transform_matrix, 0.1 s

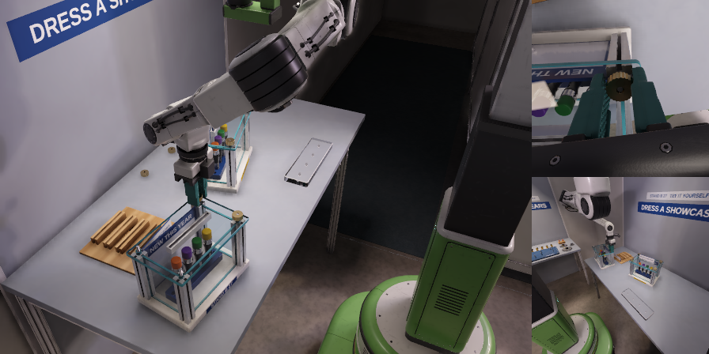R 540 251 182, 1 0 -100, 0 -100 0, 25. Base. Camera 37 965 906, 32 -72 -61, -91 -42 1
matrix: 1.000 -0.004 0.007 0.540 -0.004 -1.000 -0.005 0.251 0.007 0.005 -1.000 0.182; gripper: 0.025
base: 0.000 0.000 0.000

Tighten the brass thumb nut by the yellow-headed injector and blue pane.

matrix: 1.000 -0.004 0.007 0.540 -0.004 -1.000 -0.004 0.251 0.007 0.004 -1.000 0.183; gripper: 0.040
